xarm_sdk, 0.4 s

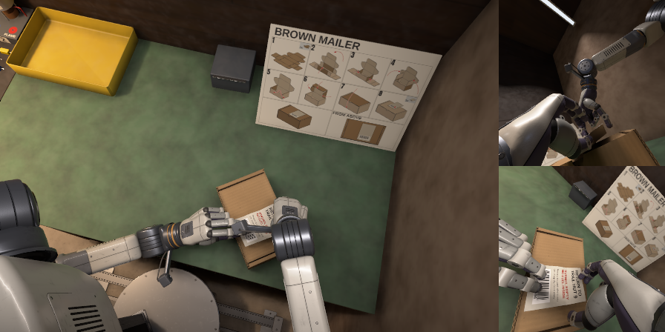R 493 76 988, -13 -17 -98, 55 81 -21, 61, tips 15 9 124, 24 86 125, 7 84 125, -10 40 66, -21 39 59. L 401 103 1003, 90 -33 -27, -29 -1 -96, 26, tips 16 -24 124, 24 -65 126, 6 -65 125, -10 -41 65, -22 -39 59. Base. Camera 357 -27 1871, 15 29 -94, 90 -43 1
right.set_servo_cartesian([493.4, 75.8, 988.2, -167.6, -0.4, 145.9])
right.set_gripper_position(537)
right.move_thumb(14.7, 9.5, 124.3)
right.move_index(24.3, 85.9, 125.1)
right.move_middle(6.9, 84.5, 125.3)
right.move_ring(-9.6, 40.0, 65.7)
right.move_little(-21.4, 38.9, 59.4)
left.set_servo_cartesian([400.5, 103.5, 1002.8, -105.8, -5.8, -108.4])
left.set_gripper_position(227)
left.move_thumb(15.6, -24.3, 124.1)
left.move_index(23.7, -64.7, 125.6)
left.move_middle(6.2, -65.0, 125.1)
left.move_ring(-10.3, -40.6, 65.2)
left.move_little(-21.6, -39.4, 59.0)
base.move(0.0, 0.0, 0.0)

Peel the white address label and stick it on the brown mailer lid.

right.set_servo_cartesian([494.0, 72.7, 979.3, -166.1, -0.2, 145.9])
right.set_gripper_position(595)
right.move_thumb(14.8, 9.3, 124.3)
right.move_index(24.3, 91.1, 125.1)
right.move_middle(6.8, 91.7, 126.0)
right.move_ring(-9.6, 40.0, 65.8)
right.move_little(-20.7, 39.3, 59.2)
left.set_servo_cartesian([398.4, 104.3, 1002.9, -106.1, -5.9, -108.4])
left.set_gripper_position(183)
left.move_thumb(18.1, -29.0, 123.4)
left.move_index(23.6, -64.9, 125.7)
left.move_middle(6.2, -65.1, 125.1)
left.move_ring(-10.3, -40.2, 65.4)
left.move_little(-21.2, -39.1, 58.6)
